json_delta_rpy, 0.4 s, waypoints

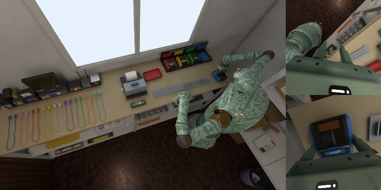R 255 -414 856, -18 10 -98, 49 87 0, 107. L 374 295 998, -1 0 -100, 100 3 -1, 43. Base. Camera 339 816 2043, 28 -36 -89, -75 -66 3

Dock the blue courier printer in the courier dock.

{"right": {"position": {"x": -0.5, "y": 0.1, "z": 47.8}, "rotation": {"roll": 0.0, "pitch": -0.1, "yaw": 0.0}, "grip": 0.89}, "left": {"position": {"x": 0.0, "y": -0.4, "z": 0.1}, "rotation": {"roll": -0.1, "pitch": -0.4, "yaw": 0.2}}, "base": {"forward": -0.1, "left": -0.3, "turn_left": 0.0}}
